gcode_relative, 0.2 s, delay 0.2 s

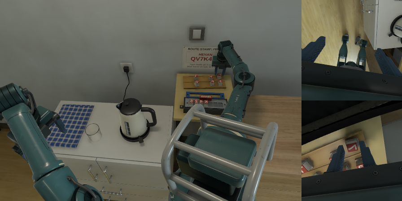R 198 -817 49, 1 -10 -100, -97 -26 1, 34. L 506 126 400, 0 0 -100, 0 -100 0, 110. Base. Camera 36 242 934, 37 -56 -74, -88 -48 -8

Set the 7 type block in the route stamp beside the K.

T1 G91 G1 X0.1 Y0.2 Z-2.1
